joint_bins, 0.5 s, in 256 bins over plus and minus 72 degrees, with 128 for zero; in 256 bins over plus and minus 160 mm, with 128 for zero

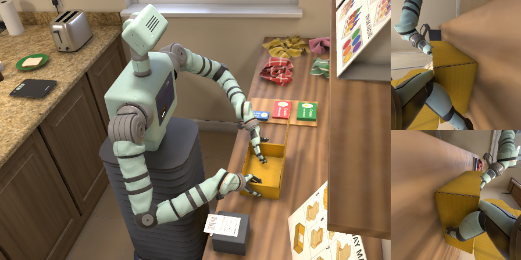R joints 12 30 -26 112 56 -58 -52, 456 -128 27, 68 -3 -73, 4 100 -1, 7, tips 15 29 104, 17 47 104, 4 49 104. L joints 32 47 -55 111 40 -40 -22, 457 97 29, 69 0 -73, -1 100 0, 81, tips 13 31 90, 18 -109 91, 4 -110 91. Torso joints 314. Base. Camera 590 -1094 1162, -27 72 -64, 96 26 -11

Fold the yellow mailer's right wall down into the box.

131 131 129 134 133 117 139 38 129 120 130 128 132 129 128 131 128 152 148 128 144 182 104 153 255 128 120 134 128 138 135 128 136 133 128 128 128 128
